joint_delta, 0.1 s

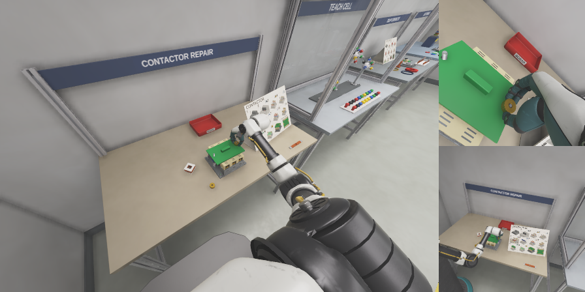R joints 17 38 90 42 -70 -9, 515 -444 117, 0 -1 -100, 99 14 0, 21, tips 14 30 124, 24 66 125, 6 65 125, -10 41 57, -22 41 52. Torso joints 455. Base. Head -32 46. Camera 60 -49 708, 59 -36 -72, -52 -85 0

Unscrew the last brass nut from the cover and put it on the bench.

R570523399681435203485t501510497i499493498m500494497r499500500l500500499 B500500500
